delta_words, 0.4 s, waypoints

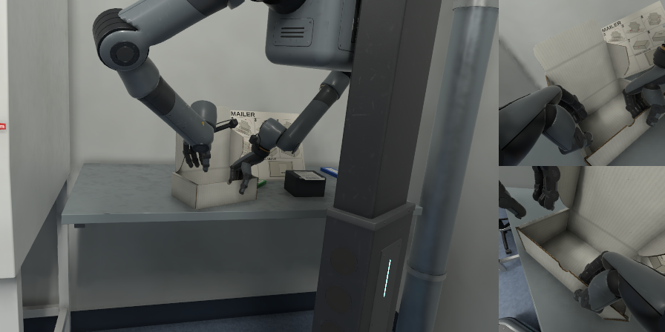R 1 381 1298, 1 94 -33, -75 22 62, 0, tips 19 40 122, 24 56 123, 6 54 122, -13 51 119. L -120 287 1227, 14 95 26, 47 17 -86, 26, tips 16 -26 123, 25 -68 125, 6 -68 125, -14 -68 121. Base. Camera 1224, 2 22 97, 100 -8 0

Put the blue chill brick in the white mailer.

R right 3 down 2 near 2 tipnear 1 tipright 1t500498499i500499500m500501500r500501500 L right 0 ccw 1 open 1t500500500i500500500m500499500r500500500 B500500500
